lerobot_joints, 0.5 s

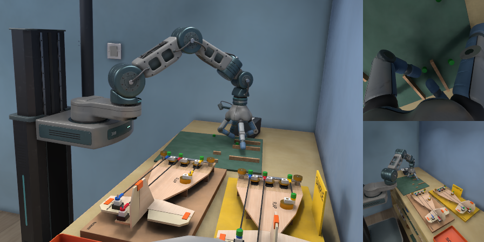R joints 5 -48 50 78 0 52 20, 570 309 823, 0 0 -100, 92 39 0, 20, tips 0 -19 127, 124 0 138, 0 20 127, -124 0 138. Torso joints 577. Base. Camera 848 -1126 1254, -34 91 -24, 93 35 4
{"j1.pos": 4.7, "j2.pos": -47.9, "j3.pos": 49.7, "j4.pos": 78.0, "j5.pos": 0.1, "j6.pos": 52.4, "j7.pos": 20.1, "grip.pos": 13, "thumb_x.pos": 0.0, "thumb_y.pos": -19.3, "thumb_z.pos": 127.5, "index_x.pos": 124.0, "index_y.pos": 0.0, "index_z.pos": 138.2, "middle_x.pos": 0.0, "middle_y.pos": 19.8, "middle_z.pos": 127.5, "ring_x.pos": -124.1, "ring_y.pos": 0.0, "ring_z.pos": 138.1, "t1.pos": 576.9, "forward.pos": 0.0, "left.pos": 0.0, "turn_left.pos": 0.0}

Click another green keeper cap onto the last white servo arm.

{"j1.pos": 4.1, "j2.pos": -47.1, "j3.pos": 52.4, "j4.pos": 77.3, "j5.pos": 0.1, "j6.pos": 50.2, "j7.pos": 20.4, "grip.pos": 12, "thumb_x.pos": 0.0, "thumb_y.pos": -19.4, "thumb_z.pos": 127.5, "index_x.pos": 124.2, "index_y.pos": 0.0, "index_z.pos": 137.9, "middle_x.pos": 0.0, "middle_y.pos": 19.9, "middle_z.pos": 127.4, "ring_x.pos": -123.5, "ring_y.pos": 0.0, "ring_z.pos": 138.7, "t1.pos": 576.9, "forward.pos": 0.1, "left.pos": 0.0, "turn_left.pos": 0.0}
